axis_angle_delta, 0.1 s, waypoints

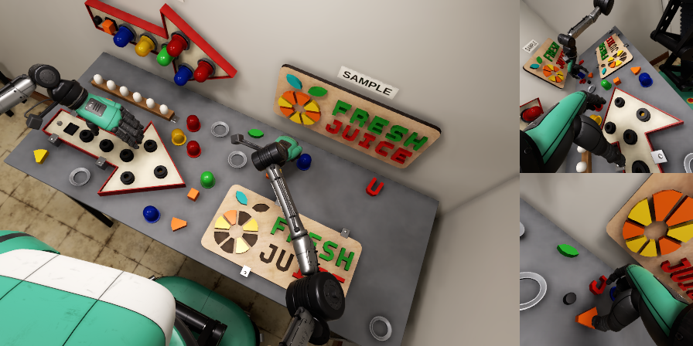R 616 -64 50, -1 -9 -100, 100 -7 -1, 45, tips 15 5 124, 15 87 125, 7 43 74, -10 40 66, -21 39 59. L 424 346 147, 1 -1 -100, -17 99 -1, 96, tips 15 12 123, 21 -106 124, 4 -106 125, -13 -107 122, -28 -104 102. Base. Camera 158 -150 960, 39 12 -91, 43 -90 7

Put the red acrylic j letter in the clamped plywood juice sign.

right position: 3.8 0.1 -0.9; rotation: -0.51 0.01 -0.86 8.1; gripper: 4.5; thumb: 0.0 -0.1 0.0; index: -0.1 0.1 0.0; middle: 0.0 0.0 0.0; ring: 0.0 0.0 0.0; little: 0.0 0.0 0.0
left position: 0.0 -0.1 0.1; rotation: 0.64 0.36 0.68 0.5
base: 0.0 0.0 0.0
